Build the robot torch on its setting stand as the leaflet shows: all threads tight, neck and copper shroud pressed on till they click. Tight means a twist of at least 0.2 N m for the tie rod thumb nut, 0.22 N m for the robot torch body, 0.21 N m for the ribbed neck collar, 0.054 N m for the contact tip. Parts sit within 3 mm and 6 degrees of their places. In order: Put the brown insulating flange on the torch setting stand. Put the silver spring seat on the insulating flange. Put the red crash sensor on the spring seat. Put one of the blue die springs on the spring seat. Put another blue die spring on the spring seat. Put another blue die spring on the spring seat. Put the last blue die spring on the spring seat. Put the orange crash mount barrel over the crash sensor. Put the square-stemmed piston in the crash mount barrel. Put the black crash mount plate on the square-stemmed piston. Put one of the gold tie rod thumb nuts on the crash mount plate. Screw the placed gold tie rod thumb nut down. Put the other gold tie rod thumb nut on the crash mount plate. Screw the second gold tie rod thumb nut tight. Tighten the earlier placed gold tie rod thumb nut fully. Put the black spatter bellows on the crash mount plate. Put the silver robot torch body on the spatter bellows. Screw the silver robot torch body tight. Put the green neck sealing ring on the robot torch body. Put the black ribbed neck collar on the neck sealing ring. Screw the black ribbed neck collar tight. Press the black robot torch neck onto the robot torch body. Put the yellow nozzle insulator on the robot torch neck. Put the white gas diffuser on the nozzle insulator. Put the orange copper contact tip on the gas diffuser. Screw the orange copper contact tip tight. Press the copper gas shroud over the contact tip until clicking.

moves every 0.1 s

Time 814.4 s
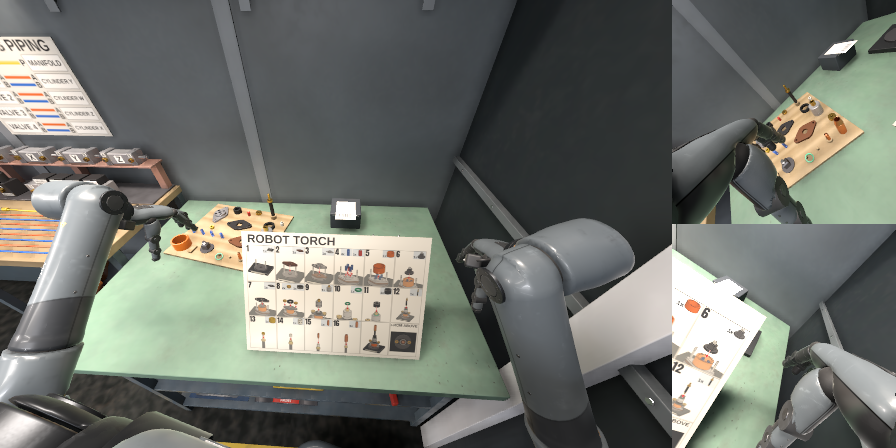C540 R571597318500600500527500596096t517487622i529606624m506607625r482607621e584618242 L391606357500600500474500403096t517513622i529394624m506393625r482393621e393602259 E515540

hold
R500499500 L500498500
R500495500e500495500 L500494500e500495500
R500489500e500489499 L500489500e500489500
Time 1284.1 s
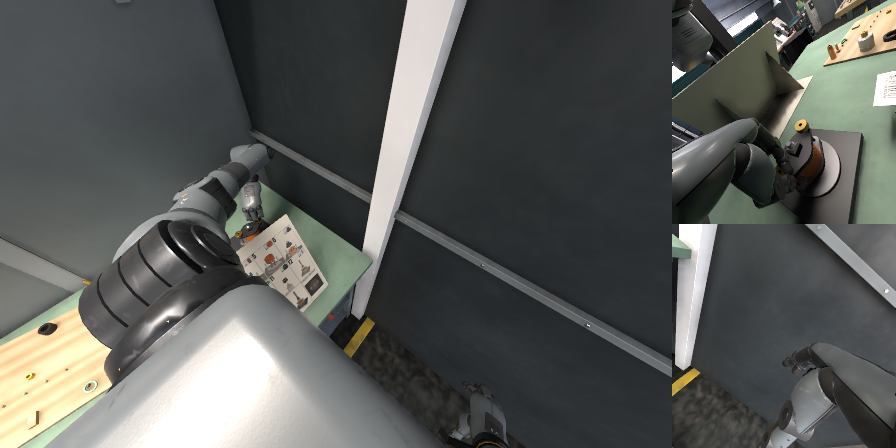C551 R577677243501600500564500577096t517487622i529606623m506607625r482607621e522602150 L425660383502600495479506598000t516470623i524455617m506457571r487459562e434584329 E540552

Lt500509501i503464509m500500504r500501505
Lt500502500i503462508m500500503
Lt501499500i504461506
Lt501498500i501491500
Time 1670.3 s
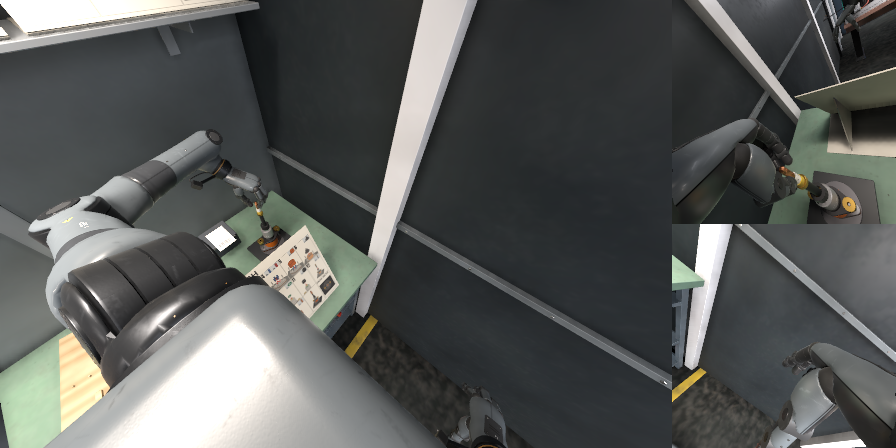C551 R576678242500600500564500576096t517487622i529606623m506607625r482607621e521602150 L430642385504600500401504489016t517469623i525437625m506437624r487460566e400572304 E540552

L502500500501453500500
L501499500501454500500
L501499499501457499500e484472474
L502500499502464499500e489475482
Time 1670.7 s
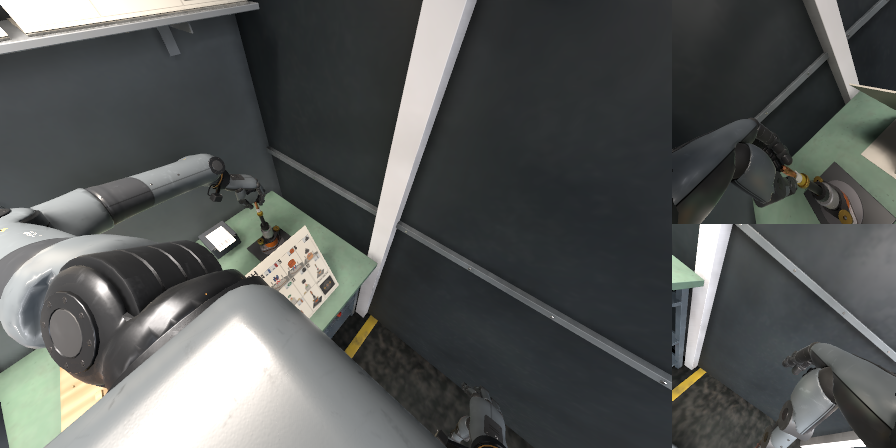C551 R576678242500600500564500576096t517487622i529606623m506607625r482607621e521602151 L430642385502600502429503430016t517469623i525437625m506437624r487460566e391563290 E540552

L503500500501469500500e494499480
L503500500501470500500e499527475
L502500501501467499500
L502500500501464499500
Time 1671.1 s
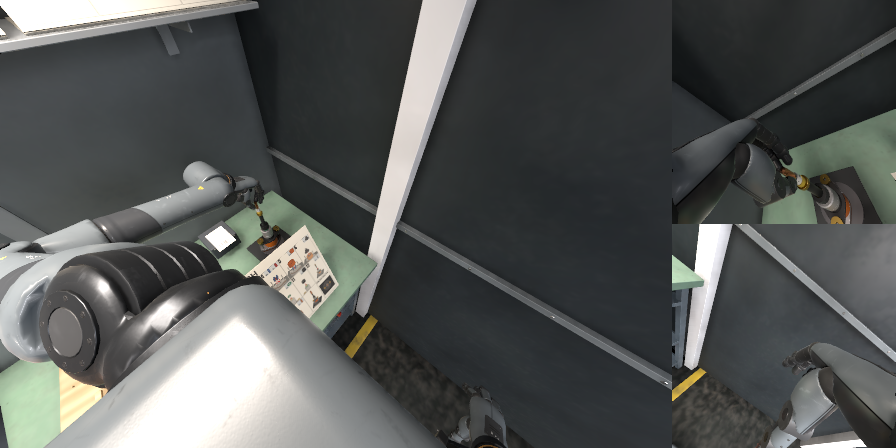C551 R576677242500600500564500576096t517487622i529606623m506607625r482607621e520602150 L430642385502600503469503405016t517469623i525437625m506437624r487460566e390570280 E540552

L502500500501461500500
L502501501501456501500
L502500502501454501500
L502500502501454501500
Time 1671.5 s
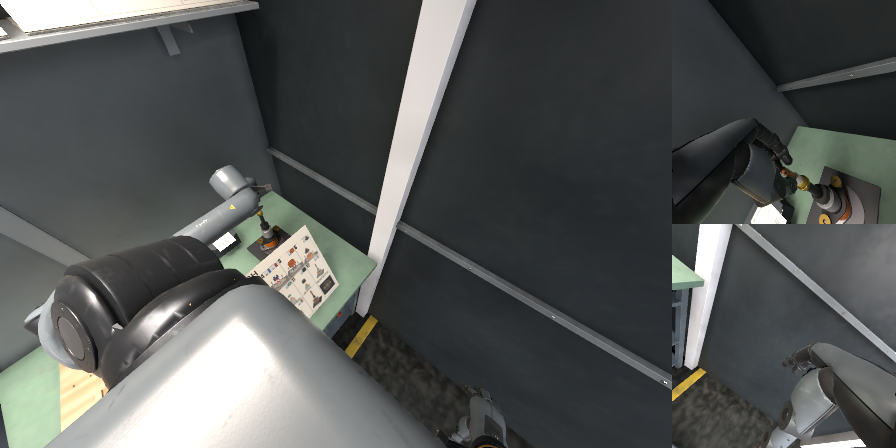C551 R576677242500600500564500576096t517487622i529606623m506607625r482607621e520602150 L430642386499600504534504406016t517469623i525437625m506437624r487460566e400592277 E540552

L501501502500453501500
L501500501500453501500
L501500501500454501500e537523533
L501500501500454501500
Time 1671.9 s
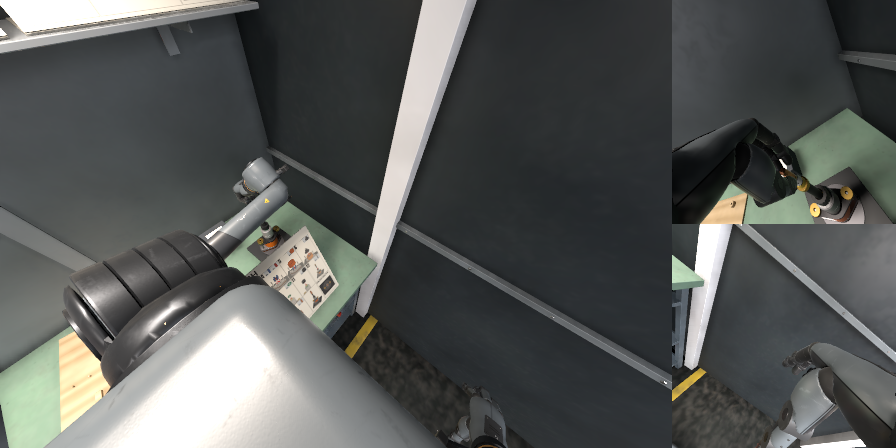C551 R576678242500600500564500576096t517487622i529606623m506607625r482607621e520602150 L430642386497600503586504450016t517469623i525437625m506437624r487460566e415605287 E540552

L501500500500456501500
L501500500499459500500e537509532
L500498501500467500500e536508526
L500498501500477501500e552516515
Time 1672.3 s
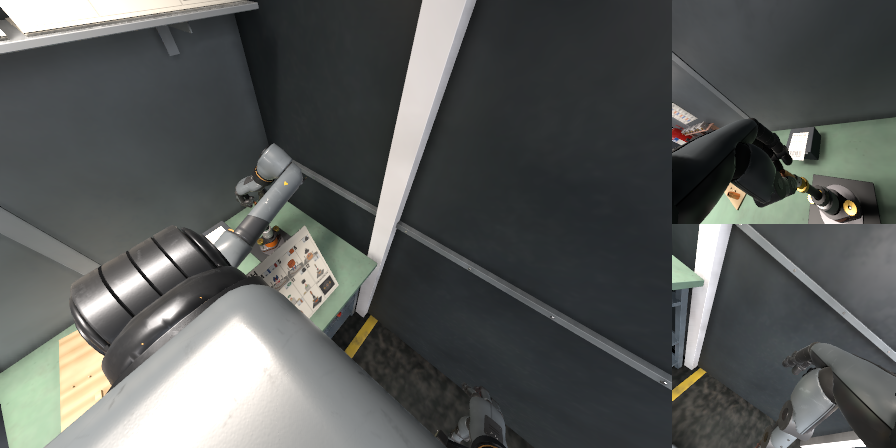C551 R576678242500600500564500576096t517487622i529606623m506607625r482607621e520602150 L430641386496600501600504502016t517469623i525437625m506437624r487460566e431610300 E540552

L501501499499487501500e549515507
L502502498499494501500
L501500499
hold
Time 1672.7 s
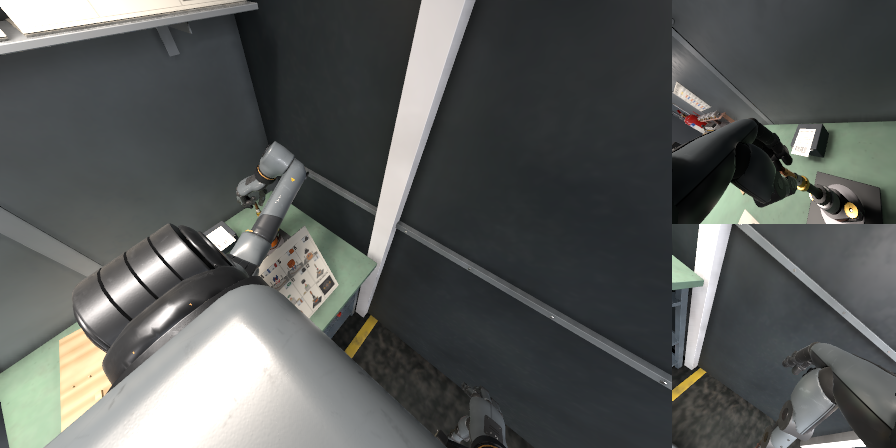C551 R576678242500600500564500576096t517487622i529606623m506607625r482607621e520602150 L430642386495600500599505511016t517469623i525437625m506437624r487460566e443614302 E540552

hold
hold
hold
hold
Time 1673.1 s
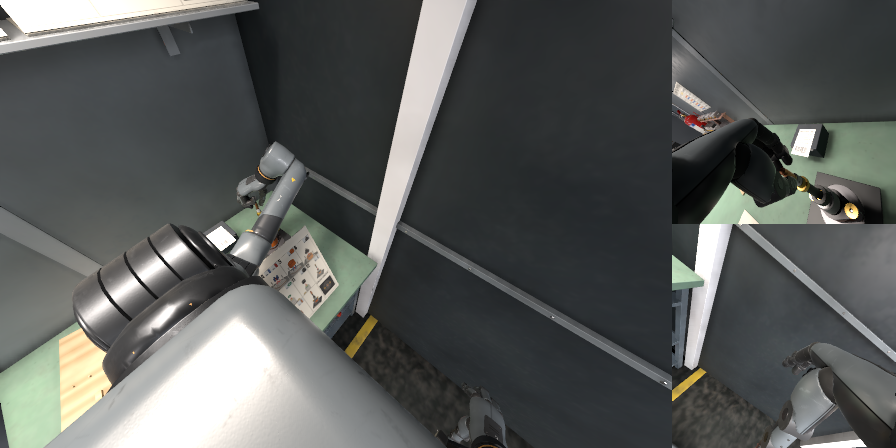C551 R576678242500600500564500576096t517487622i529606623m506607625r482607621e520602150 L430642386495600500599505511016t517469623i525437625m506437624r487460566e444614302 E540552

L501500500
hold
hold
Lt500498500i500503500m500503500
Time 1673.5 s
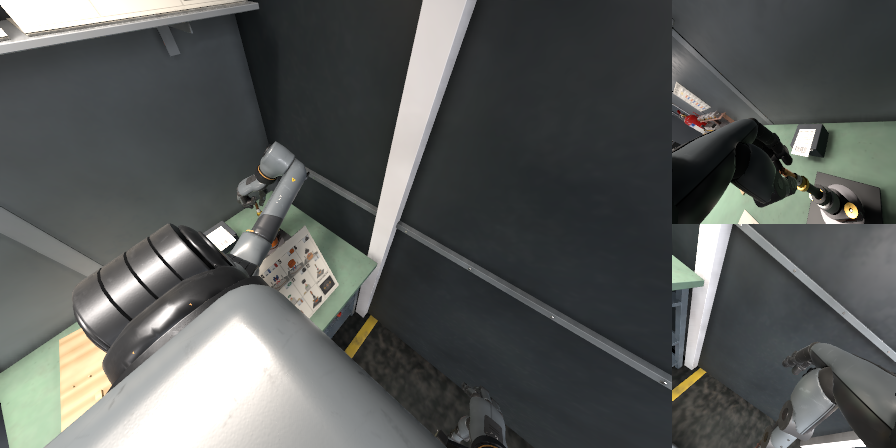C551 R576678242500600500564500576096t517487622i529606623m506607625r482607621e520602150 L430642386495600500599505511016t517469623i525437625m506437624r487460566e444614302 E540552

Lt500496500i500505500m500505500
Lt500496500i500505500m500505500
Lt500496500i500505500m500505500
Lt500496500i500505500m500505500
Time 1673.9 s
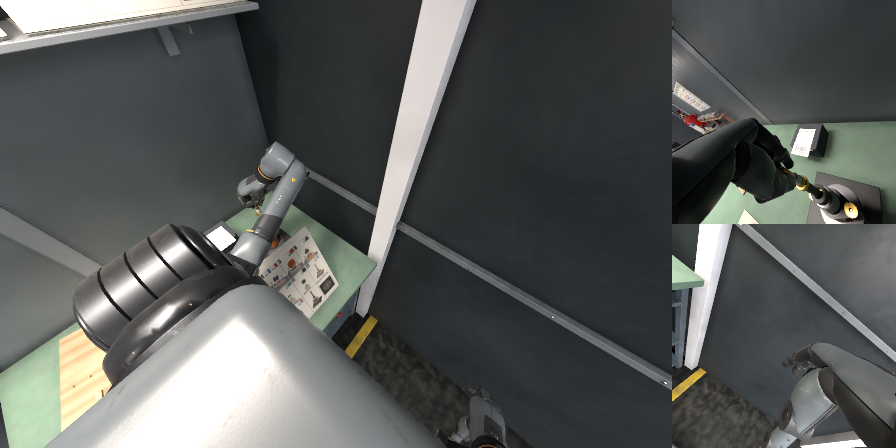C551 R576678242500600500564500576096t517487622i529606623m506607625r482607621e520602150 L430642386495600500599505511005t517465624i524443625m506443625r487460566e444614302 E540552

Lt500496500i499505500m500505500
Lt500499499i500501499m500501499
Lt500495498i500502498m500501498r500500499
Lt501491497i500503498m500503498r500500497
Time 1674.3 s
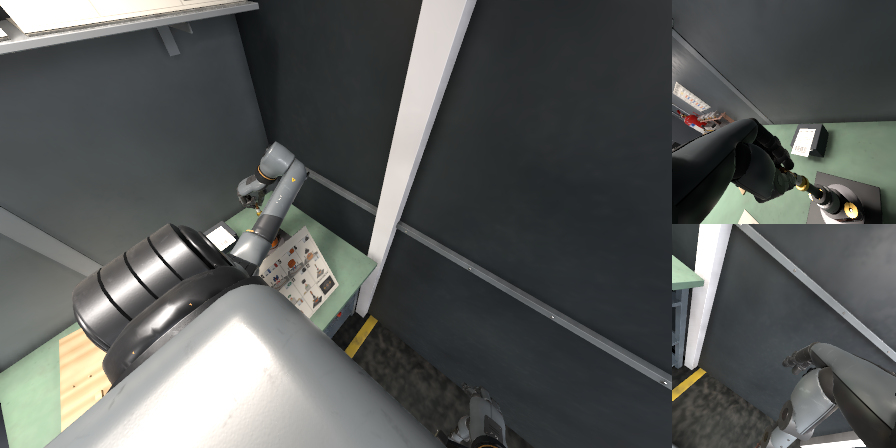C551 R576678242500600500564500576096t517487622i529606623m506607625r482607621e520602150 L430642386495600500599505511003t517464623i524445624m506445624r487460566e444614302 E540552

hold
Li500504499r500500497
Lr500500497
Lm500504498r500500497
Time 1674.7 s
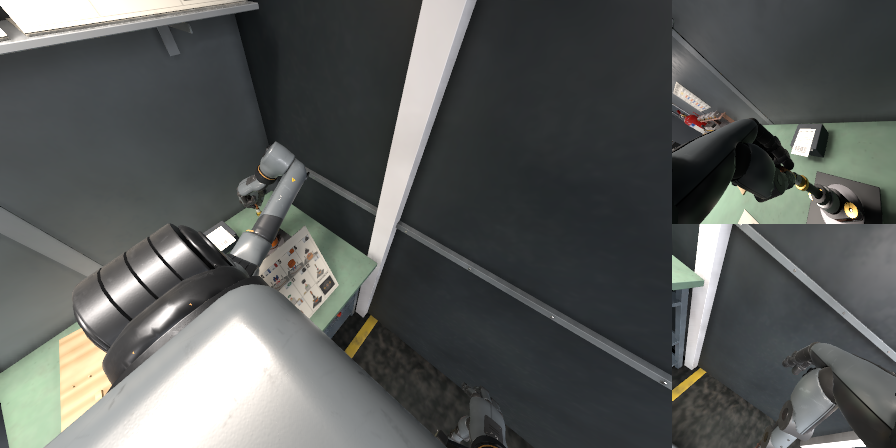C551 R576678242500600500564500576096t517487622i529606623m506607625r482607621e520602150 L430642386495600500599505511001t517463623i524445624m506445624r487460562e444614302 E540552

Lr500500497
hold
L500499500500502500500r500499497
L500499500500513500500
L500500500500525500500
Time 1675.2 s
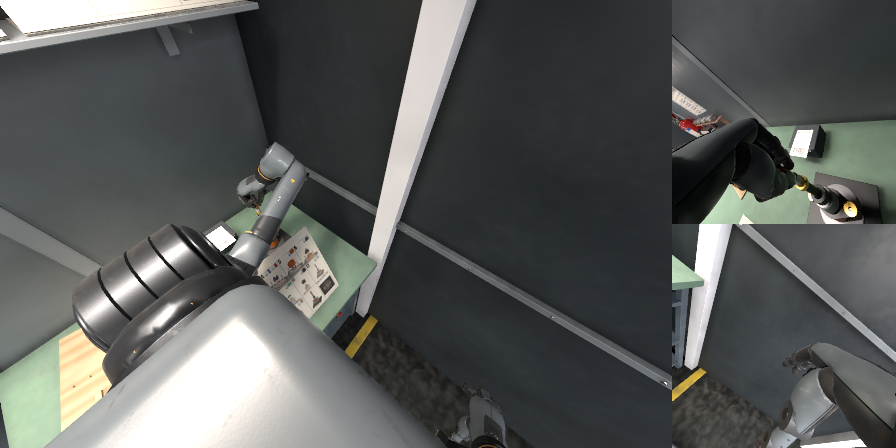C551 R576678242500600500564500576096t517487622i529606623m506607625r482607621e520602150 L430642386495600500600505502001t517463623i524445624m506446624r487459558e442615299 E540552

L500500499500534500500i500505499r500499499
L500499498500540500500
L500499499500542500500
L500500499500543500500e462489468
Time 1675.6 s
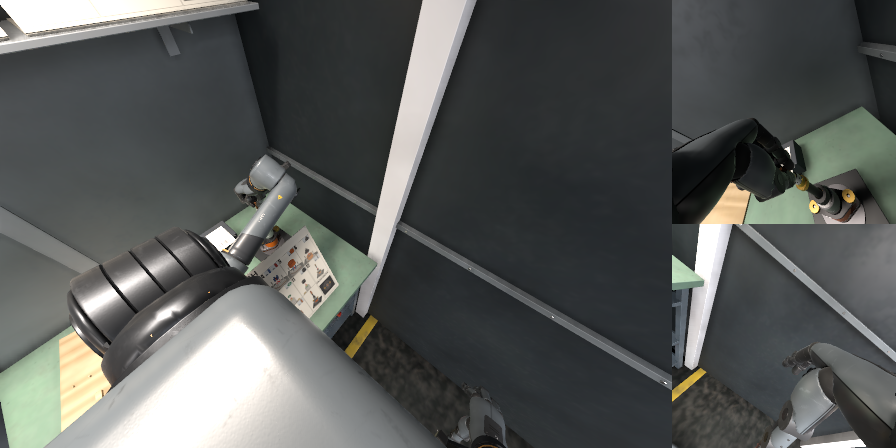C551 R576678242500600500564500576096t517487622i529606623m506607625r482607621e520602150 L431642386496600503585505448000t518462623i524445625m506446624r487458557e429614287 E540552

L500500499500543500500
L500500499500542499500
L499500499500543499500
L499499499500543500500e463471483
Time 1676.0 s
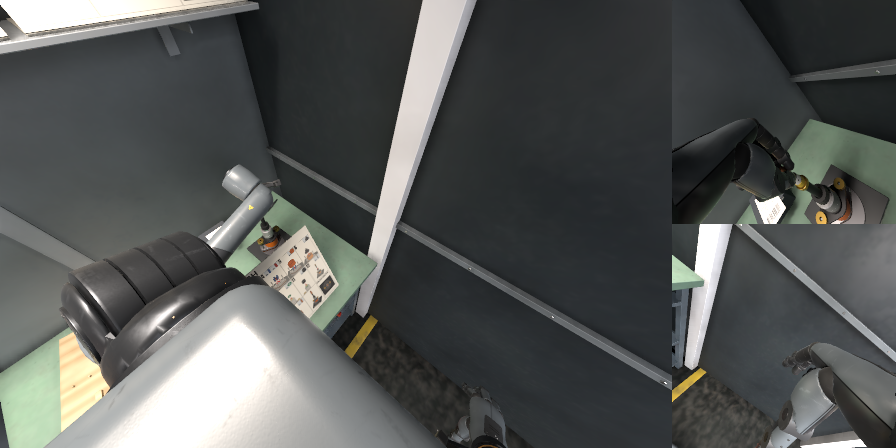C551 R576678242500600500564500576096t517487622i529606623m506607625r482607621e520602150 L431642386498600504536504407000t518462623i524445625m506446624r487458557e413607275 E540552

L499499500500542499500
L499500500500542499500t499493498m500502499r500499499
L498500500500543499500
L498500500500543499500
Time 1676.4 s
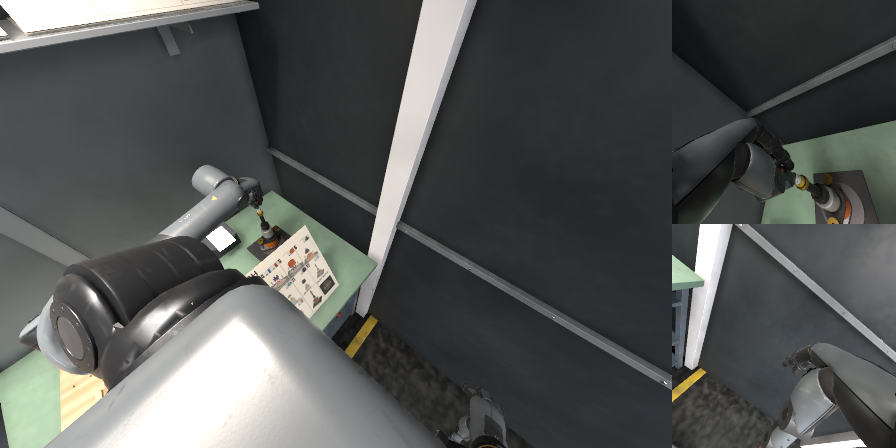C551 R576678242500600500564500576096t517487622i529606623m506607625r482607621e521602150 L431642385500600504473504404000t518462623i524445625m506446624r486457556e398590274 E540552

L498500500499542500500e483463522
L498500501499542500500
L498500501499542499500
L499499501500542499500
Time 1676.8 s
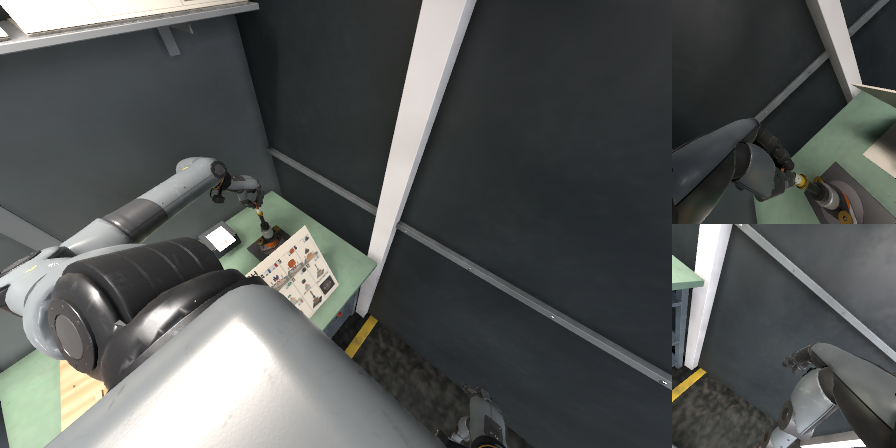C551 R576678242500600500564500576096t517487622i529606623m506607625r482607621e520602150 L430643385502600503421503439000t517462623i524445625m506446624r486457556e394579285 E540552

L499499501500543499500
L499499501499543499500
L499499501499543500500
L499499501499543500500
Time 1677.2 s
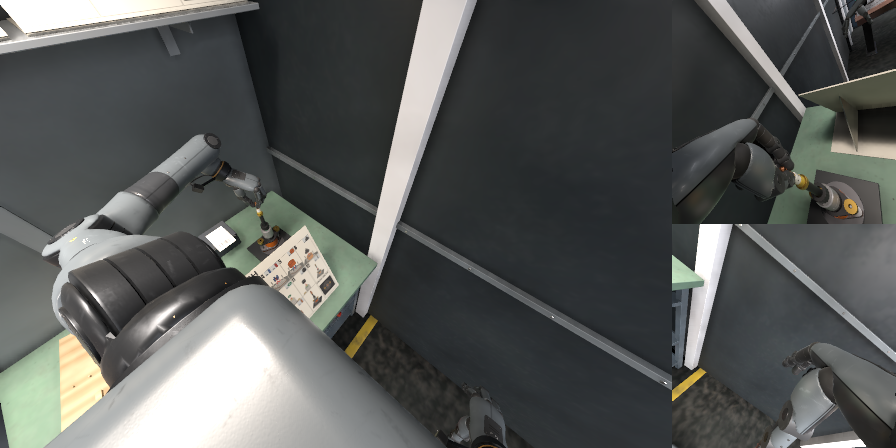C551 R576678242500600500564500576096t517487622i529606623m506607625r482607621e521602150 L430642385504600501400504500000t517462623i524445625m506446624r486457556e402579302 E540552

L499499501499543500500
L499499502499542501500
L499499502499540501500
L500499501499536501500
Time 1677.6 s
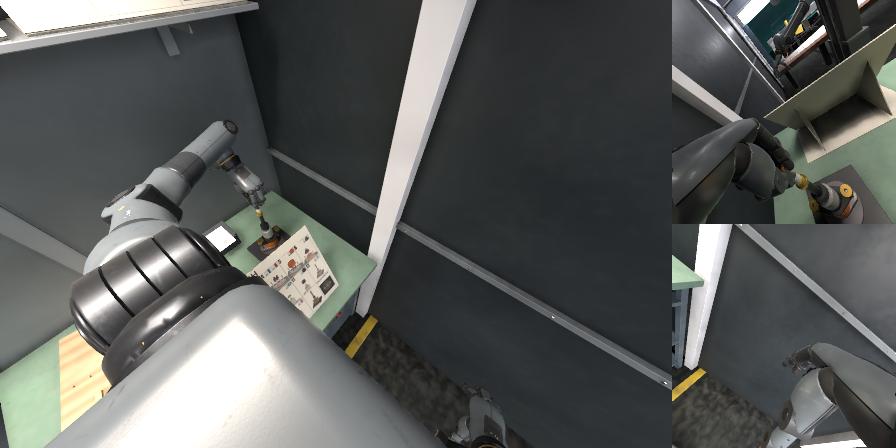C551 R576678242500600500564500576096t517487622i529606623m506607625r482607621e520602150 L429643385504600498419504559000t517462623i524445625m506445624r486457556e414578319 E540552

L500499500499528501500e518492521
L499499500499520501500
L499498500500511500500
hold
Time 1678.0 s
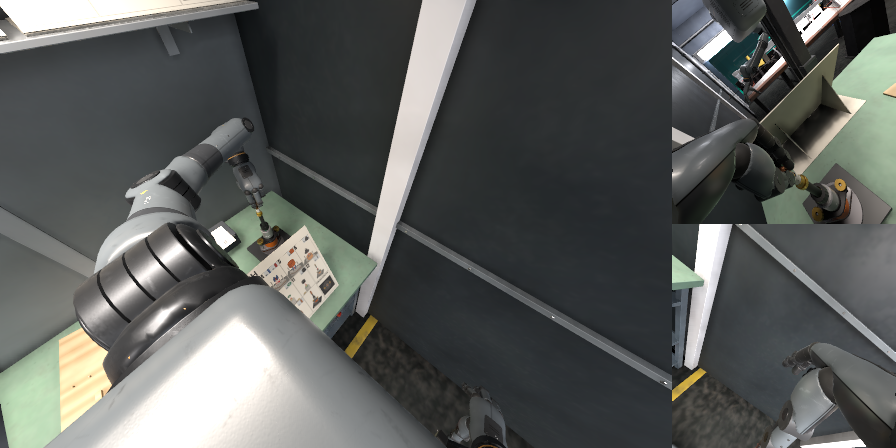C551 R576678242500600500564500576096t517487622i529606623m506607625r482607621e520602150 L429642386503600497441504581000t517462623i524445625m506445624r486457556e419576324 E540552

hold
hold
L500499500
hold
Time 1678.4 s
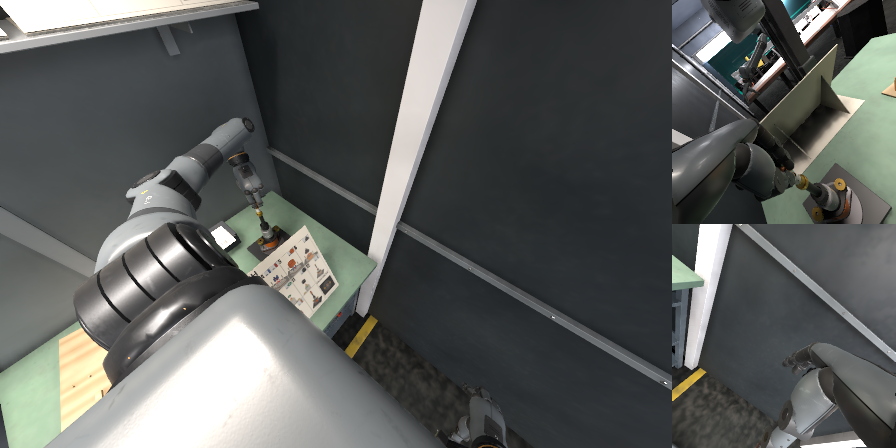C551 R576678242500600500564500576096t517487622i529606623m506607625r482607621e520602150 L429642386503600497441504581000t517462623i524445625m506445624r486457556e419576325 E540552

Lt499497499i500502499m500501500
Lt500501500i500501500m500501500
Li500499500m500499500
Lt500502500i500498500m500498500
Lt500502500i500498500m500497500
Lt500503500i500497500m500497500
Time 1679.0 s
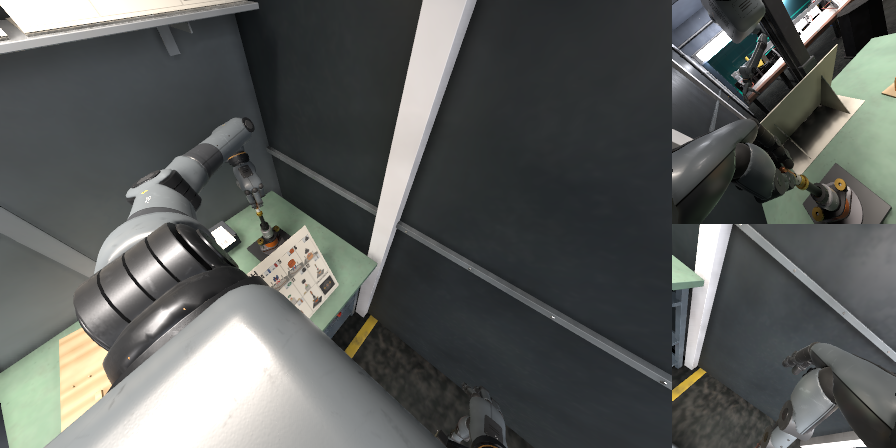C551 R576678242500600500564500576096t517487622i529606623m506607625r482607621e520602150 L429642386503600497441504581005t517465623i524443625m506443625r486457556e419576325 E540552

Lt500505500i501493500m500493500r500501504
Li501494500r500503506
Li500497500m500497500r500502507
Lr500501506
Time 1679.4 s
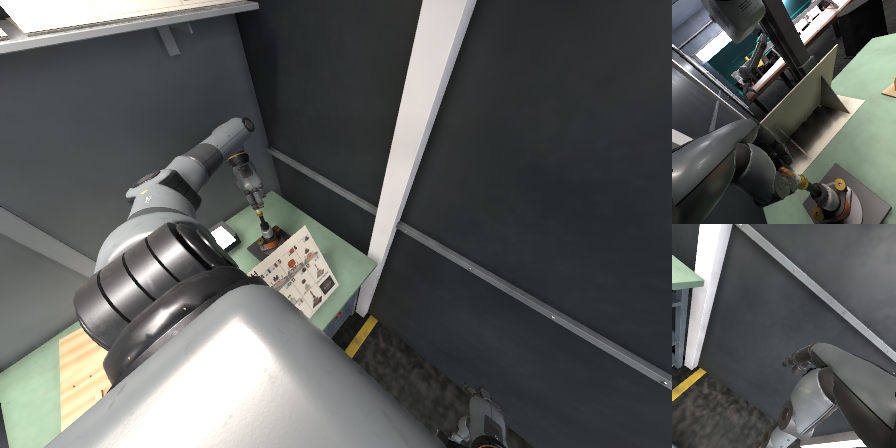C551 R576678242500600500564500576096t517487622i529606623m506607625r482607621e520602150 L429642386503600497441504581016t517469623i525437625m506437625r487460562e419576325 E540552

L500500500500493500500r500500504e494493498
L500500499500480500500r500500503
L500499498500467500500e474490481
L500499498500459500500
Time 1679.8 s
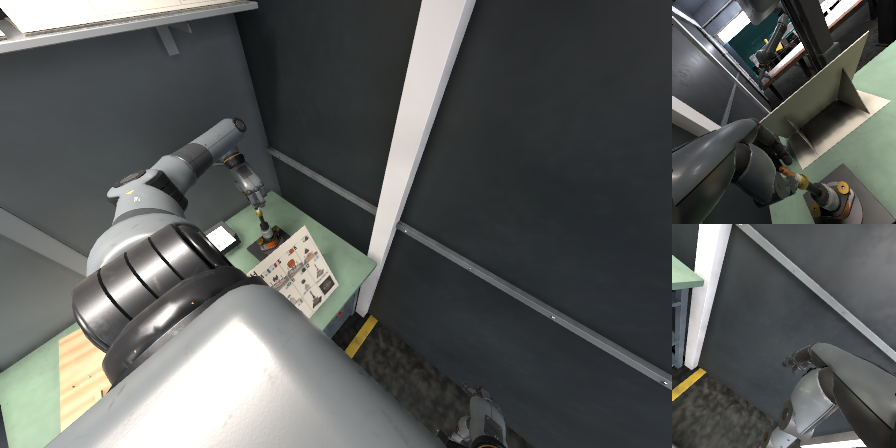C551 R576678242500600500564500576096t517487622i529606623m506607625r482607621e520602150 L429642385503600498421504562016t517469623i525437625m506437625r487460566e413573320 E540552

L500499498500455499500e466494463
L501499499501454499500
L501499499501453499500
L502499500501453499500
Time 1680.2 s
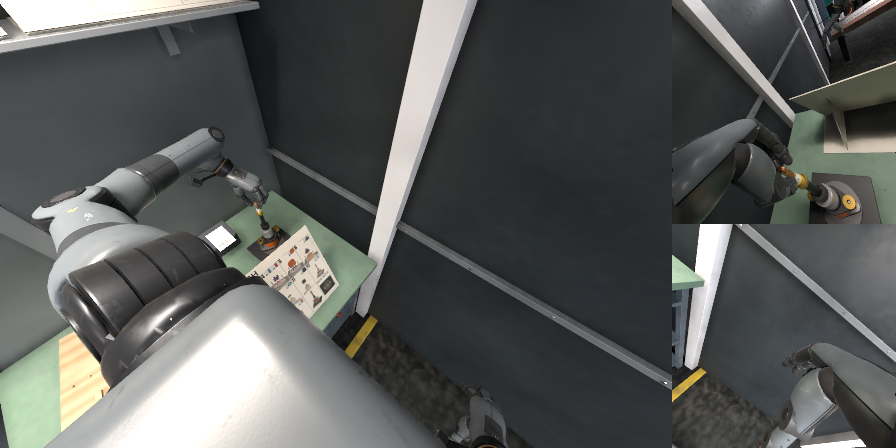C551 R576677242500600500564500576096t517487622i529606623m506607625r482607621e521602150 L430642385504600500400504497016t517469623i525437625m506437625r487460567e399569304 E540552

L502499500501454499500
L501499500501454500500e480472467
L501498500501459500500
L502498500502469499500
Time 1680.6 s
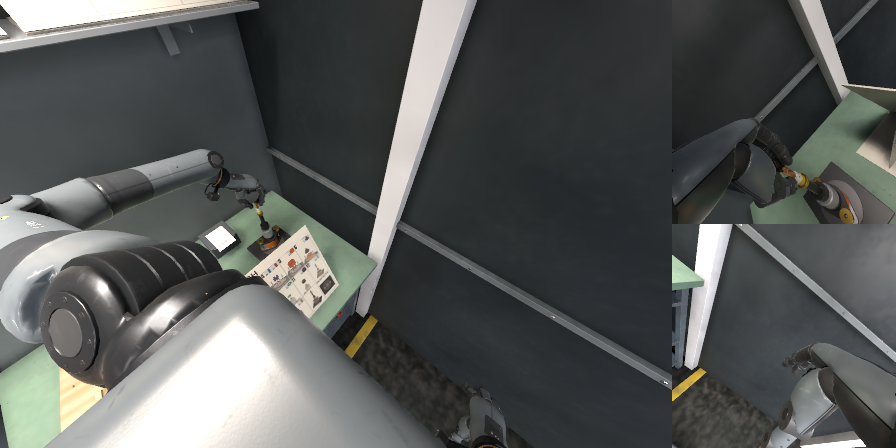C551 R576677242500600500564500576096t517487622i529606623m506607625r482607621e521602150 L430642385502600502423503436016t517469623i525437625m506437625r487460567e391558292 E540552

L502499501502476499500
Re500499500 L502501501501478499500e498485497
L502501500500478499500e495518481
L502499500501475500500e496550468
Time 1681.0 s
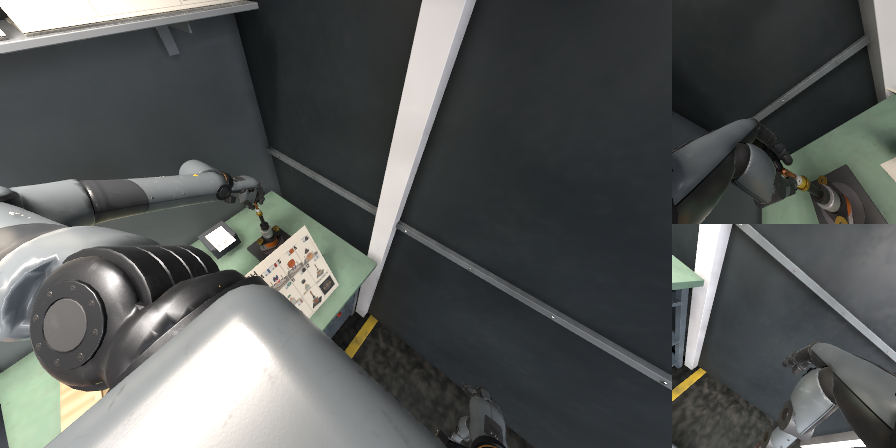C551 R576678242500600500564500576096t517487622i529606623m506607625r482607621e520602150 L430642385502600503450504413016t517469623i525437625m506437625r487460567e389554288 E540552

L501499500501472500500
L501500500501471500500
L501500500501465500500
L501501501500457500500
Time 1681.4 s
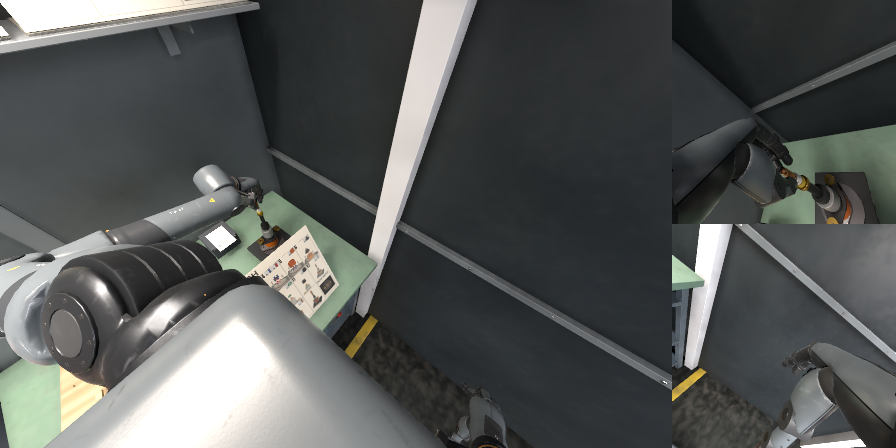C551 R576678242500600500564500576096t517487622i529606623m506607625r482607621e521602150 L431642385500600504494504400016t517469623i525437625m506437625r487460567e393578278 E540552

L501500502500454500500
L501500502500454501500e527537517
L500500501500454501500
L500500501500453501500
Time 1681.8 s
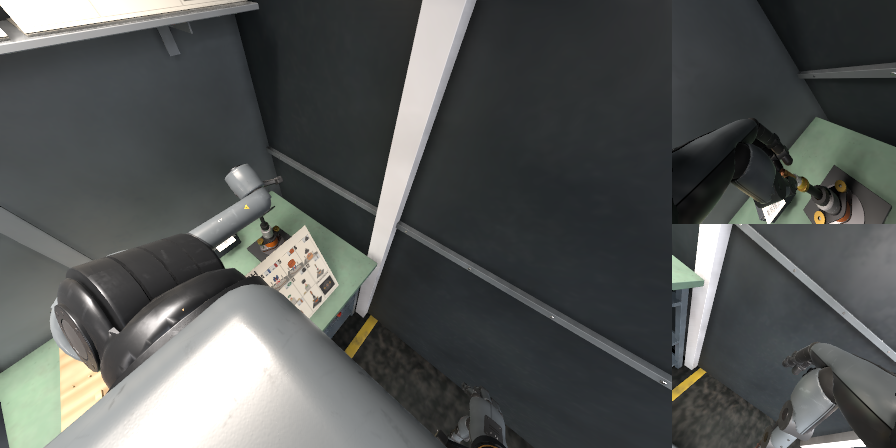C551 R576678242500600500564500576096t517487622i529606623m506607625r482607621e520602150 L431642386498600504560505420016t517469623i525437625m506437625r487460567e404596283 E540552

L500501501500454500500e535525533
L500500501499455500500
L499500500499457501500
L500500500499461501500
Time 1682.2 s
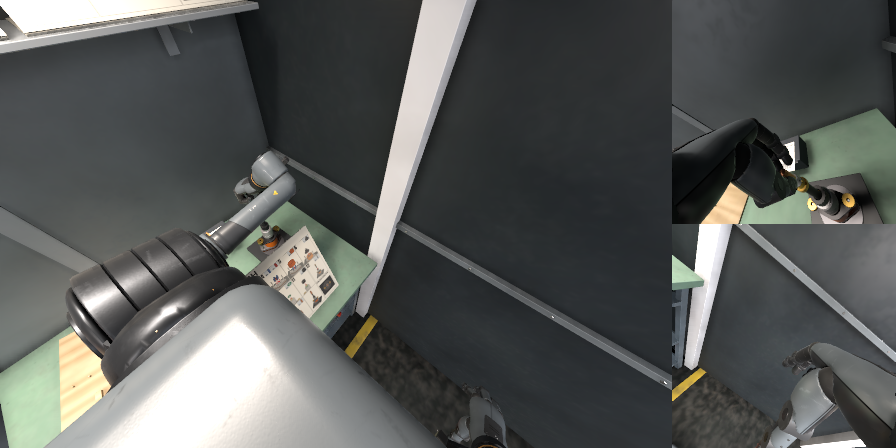C551 R576678242500600500564500576096t517487622i529606623m506607625r482607621e520602150 L430642386496600503597504476016t517469623i525437625m506437625r487460567e420606296 E540552

L499499502499469500500e559524520
L499500500499478500500e571527510
L502504497498489500500e547515504
L502502498498497501500e516504502
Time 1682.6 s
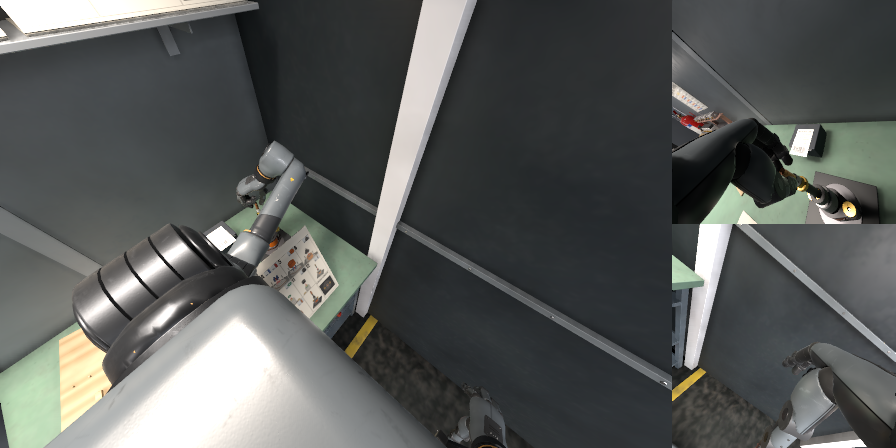C551 R576678242500600500564500576096t517487622i529606623m506607625r482607621e520602150 L430642386496600501599504510016t517470623i525437625m506437625r487460567e443614301 E540552

hold
L498501499
L498501500500500500500
hold
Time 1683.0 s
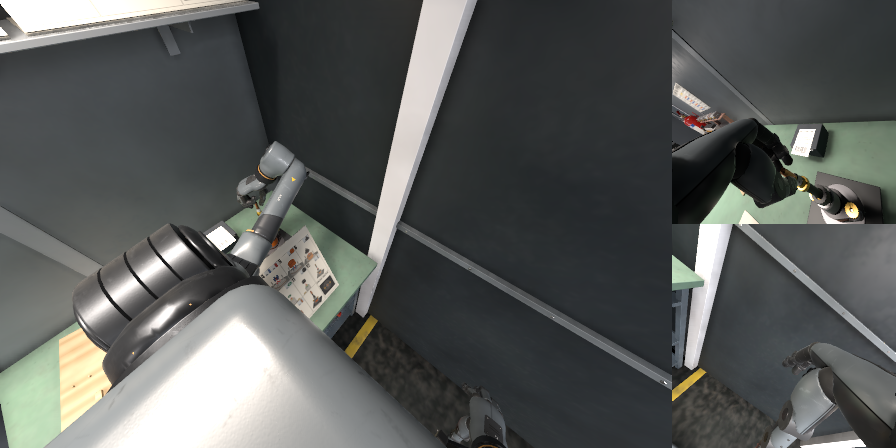C551 R577678242500600500564500576096t517487622i529606623m506607625r482607621e521602150 L430642386496600500599504510016t517470623i525437625m506437625r487460567e444614302 E540552

Lt500496500i499506499m500505500
hold
Li499506500m500505500
Lt500497500i500504500m500505500
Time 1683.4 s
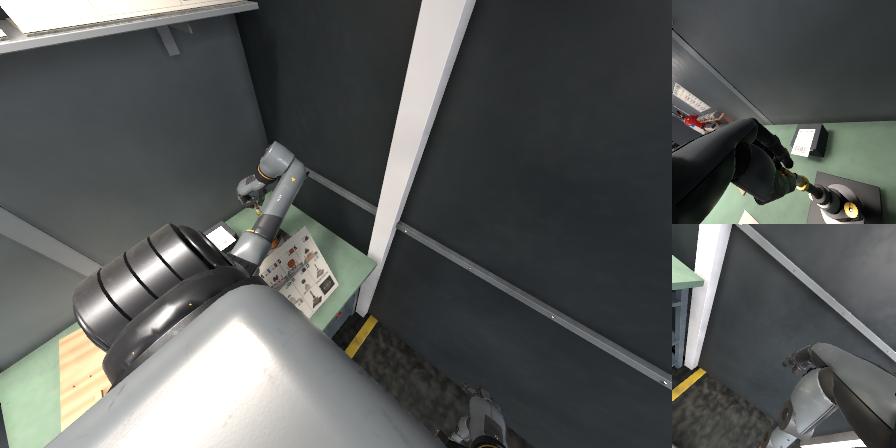C551 R576678242500600500564500576096t517487622i529606623m506607625r482607621e520602150 L430642386495600500599505510007t517466623i524443624m506442625r487460567e444614302 E540552

Lt499497500i500505500m500505500
Lt499496500i500505500m500505500
Lt500498499i500501499m500501499
Lt501494498i500502499m500502498r500500498
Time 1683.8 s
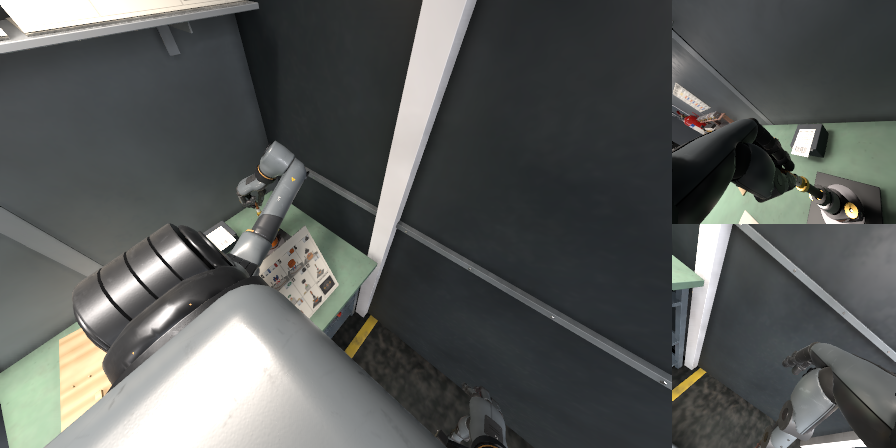C551 R576678242500600500564500576096t517487622i529606623m506607625r482607621e520602150 L430642386495600500599505510003t517465624i524446625m506445625r487460567e444614302 E540552

Lt502491497i500503498m500503497r500500497
Lr500500497
Li500504498m500505498r500500497
Lt500495499i500503499m500503499r500500497
Lr500500497
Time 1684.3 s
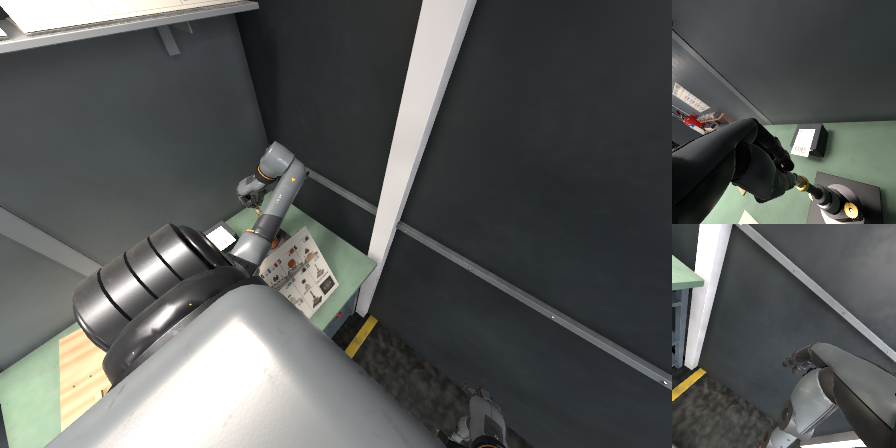C551 R576678242500600500564500576096t517487622i529606623m506607625r482607621e520602150 L430642386495600500599505510001t517464623i524446624m506446624r487460562e444614302 E540552

Lr500500497
Lr500499498
L500499500500507500500
L501499500500519500500
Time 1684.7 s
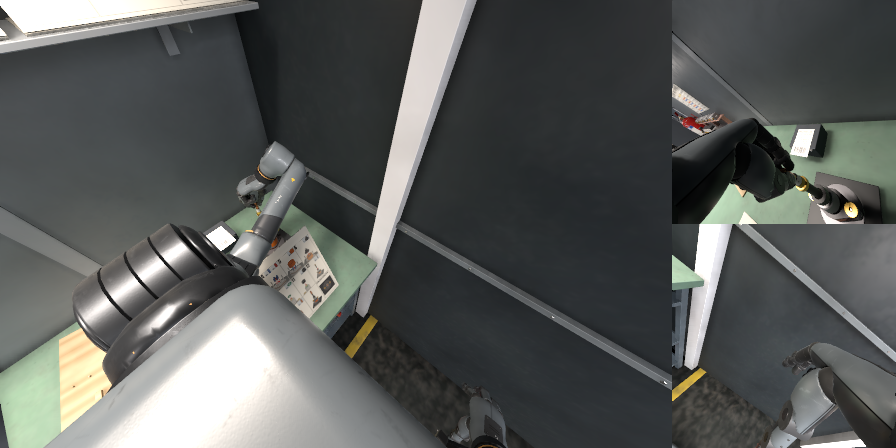C551 R576678242500600500564500576096t517487622i529606623m506607625r482607621e520602150 L430642386495600500600505506002t517464623i524446624m506445624r487459559e443615301 E540552

L500500499500530500500r500499499
L500500498500537500500
L500500498500541500500t500494498e463496466
L500500499500543500500t500493498i500504499m500504499r500499499
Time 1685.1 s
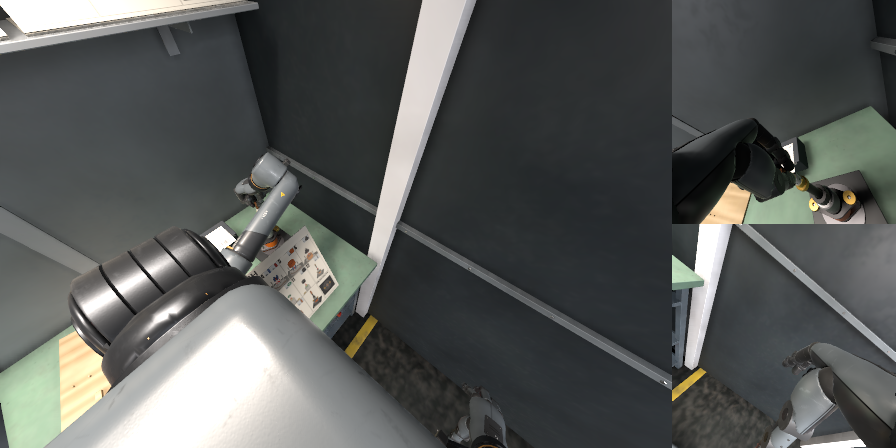C551 R576678242500600500564500576096t517487622i529606623m506607625r482607621e520602150 L430642386496600502589505455001t517463623i524446624m506445624r487458558e430615289 E540552

L500500499500543499500
L500500499500542499500m500504498r500500499e463483471
L500500499500543500500t500493497r500500499
L499500499500543500500
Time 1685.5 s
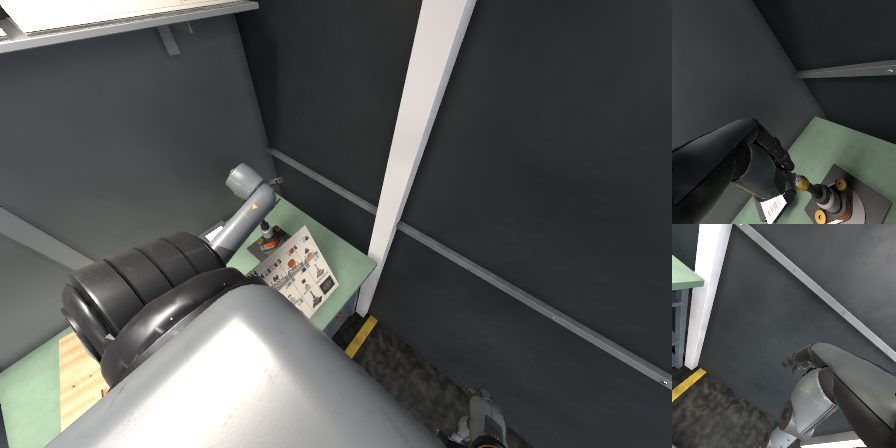C551 R576677242500600500564500576096t517487622i529606623m506607625r482607621e520602150 L431642386497600504543504410000t518463623i524446625m506446624r486457557e414607276 E540552

L499499499500542499500
L499499500500543499500
L499499500500543499500
L498499500500542499500
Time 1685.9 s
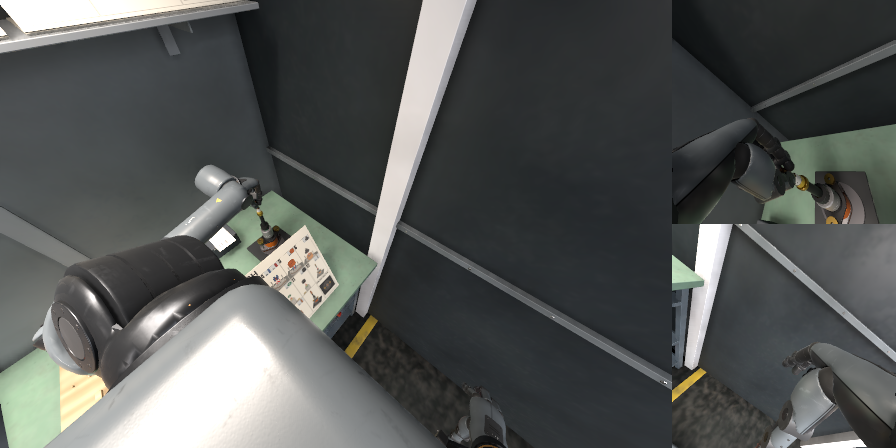C551 R576677242500600500564500576096t517487622i529606623m506607625r482607621e521602150 L431642385500600504480504402000t518463623i524447625m506446624r486457557e400593274 E540552

L497500500500542499500
L498500500500542499500
L498499501499542499500e498483529
L498499501499543500500
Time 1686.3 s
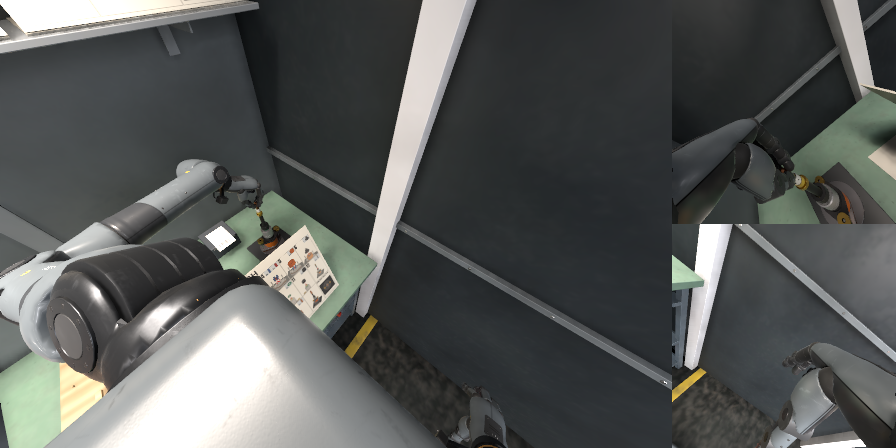C551 R576678242500600500564500576096t517487622i529606623m506607625r482607621e520602150 L430642385502600503426504433000t518463623i524447625m506446624r486457557e394579283 E540552

L499499501500544499500
L499499501499543499500
L499499501499543500500
L499499501499543500500
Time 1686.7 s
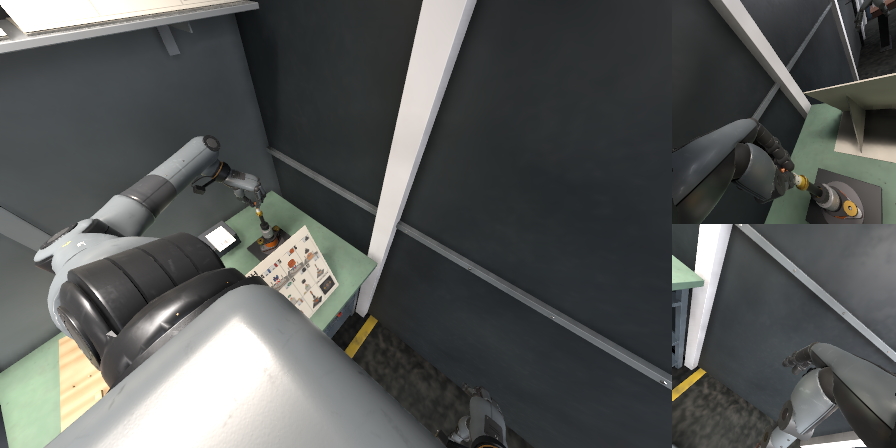C551 R576677242500600500564500576096t517487622i529606623m506607625r482607621e521602150 L430642385504600501400504492000t518463623i524447625m506446624r486457557e400579300 E540552

L499499501499542500500
L499499502499542500500
L499499502499542501500
L499498501499539501500
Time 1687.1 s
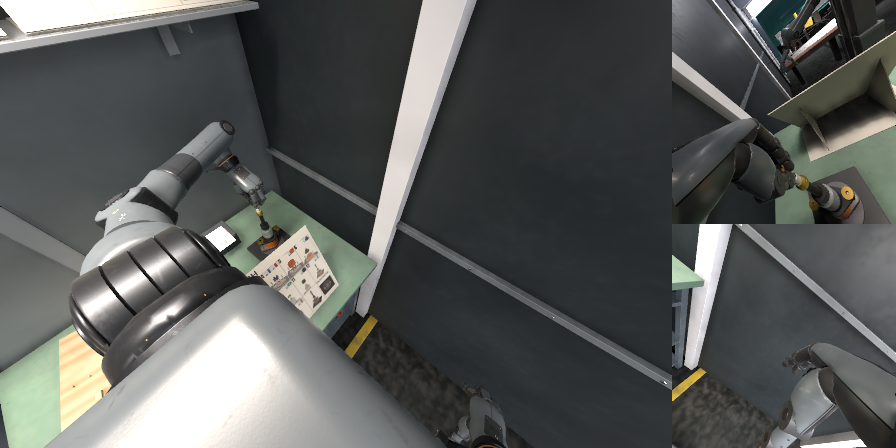C551 R576678242500600500564500576096t517487622i529606623m506607625r482607621e520602150 L429642385504600499415504553000t518463623i524447625m506446624r486457557e412578317 E540552

L499498501499532501500e523493524
L500498501499524501500
L499498500500515501500e508493511
L500499499500507500500
